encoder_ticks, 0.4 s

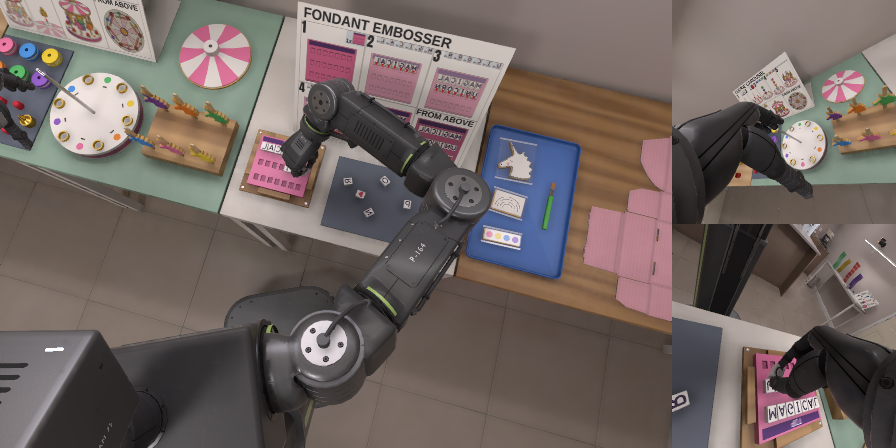R joints 63 54 -76 93 112 -79 -88, 441 -206 83, -1 1 -100, -51 86 1, 8, tips 13 25 104, 13 53 105, 6 38 53, -8 35 47, -19 35 43. L joints 132 54 -114 116 83 -71 62, 511 204 350, 0 0 -100, -100 0 0, 81, tips 13 10 103, 18 -89 104, 3 -90 105, -11 -90 102, -24 -88 86. Torso joints 781. Base. Camera 140 -239 909, 20 -2 -98, -17 -99 -1
2765,2660,1183,3106,3319,1145,1044,8,13,25,104,13,53,105,6,38,53,-8,35,47,-19,35,43,3546,2668,749,3367,2995,1245,2754,81,13,10,103,18,-89,104,3,-90,105,-11,-90,102,-24,-88,86,781,0,0,2048

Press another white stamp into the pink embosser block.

3015,2416,799,2892,3495,1111,700,0,15,38,100,15,41,101,6,37,54,-9,36,47,-18,35,42,3547,2669,748,3368,2995,1246,2754,81,13,10,103,18,-89,104,3,-90,105,-11,-90,102,-24,-88,86,781,0,0,2048
